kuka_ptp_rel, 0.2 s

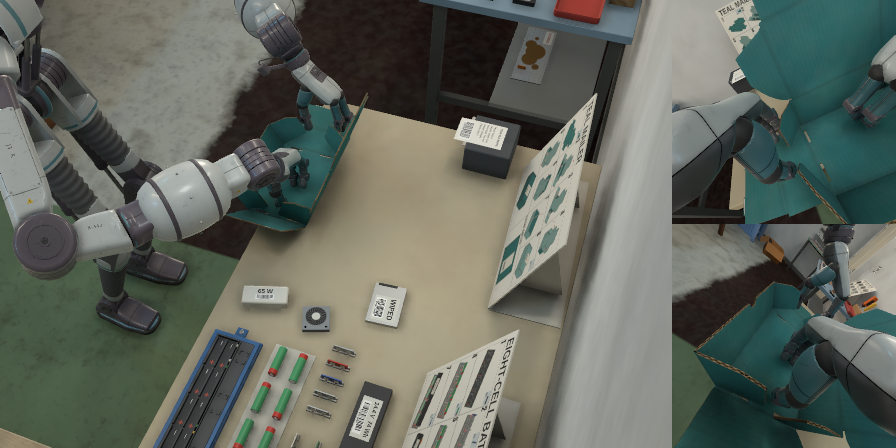R joints 70 44 -67 104 80 -55 -45, 635 -64 844, 15 1 -99, 0 100 1, 54, tips 21 20 153, 30 95 154, 6 95 154. L joints 47 45 -45 120 27 -73 57, 638 141 867, 2 -17 -99, -100 1 -2, 48, tips 21 -24 153, 30 -93 155, 6 -91 154. Torso joints 502. Base. Camera 1212 -1197 2352, -23 57 -79, 94 34 -3

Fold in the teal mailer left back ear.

R: PTP_REL {A1 0.03, A2 -0.07, A3 -0.05, A4 0.04, A5 -0.15, A6 -0.04, A7 0.16}
R: GRIP(59.9)
L: PTP_REL {A1 3.02, A2 -5.33, A3 -4.28, A4 0.53, A5 -5.93, A6 -8.82, A7 0.51}
L: GRIP(47.1)
